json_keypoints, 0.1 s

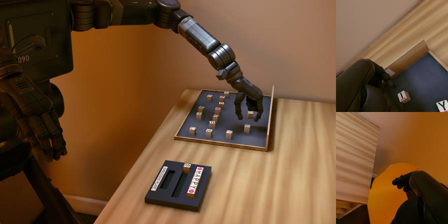R 413 -250 245, 0 0 -100, 100 0 0, 96, tips 15 -12 123, 21 106 124, 4 106 125, -13 107 122, -28 104 102. L 524 479 60, 0 0 -100, -94 -34 0, 21, tips 15 -22 124, 15 -73 125, 6 -43 74, -10 -40 66, -21 -39 60. Base. Camera 1027 -663 619, -54 74 -41, 81 59 0
{"right": {"points": [413.1, -249.8, 364.9, 354.8, -249.9, 245.1, 470.8, -250.0, 244.8], "thumb": [15.0, -12.0, 123.1], "index": [21.1, 105.6, 124.2], "middle": [4.0, 106.3, 125.3], "ring": [-12.5, 106.7, 121.6], "little": [-28.1, 104.4, 102.2]}, "left": {"points": [524.4, 479.3, 179.5, 505.1, 472.5, 59.5, 543.5, 486.3, 59.5], "thumb": [15.3, -22.1, 124.0], "index": [14.7, -72.6, 125.0], "middle": [6.3, -43.2, 73.8], "ring": [-9.6, -40.4, 66.4], "little": [-21.0, -38.8, 59.7]}, "base": [0.0, 0.0, 0.000]}

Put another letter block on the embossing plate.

{"right": {"points": [413.0, -249.7, 365.0, 354.6, -249.9, 245.1, 470.6, -250.0, 244.8]}, "left": {"points": [524.7, 478.4, 171.4, 507.0, 472.3, 51.4, 542.2, 484.6, 51.3], "thumb": [15.3, -26.1, 124.0], "index": [15.7, -68.6, 125.0], "middle": [6.2, -43.4, 73.9], "ring": [-9.7, -40.5, 65.9], "little": [-20.8, -38.7, 59.7]}, "base": [0.1, -0.2, 0.000]}
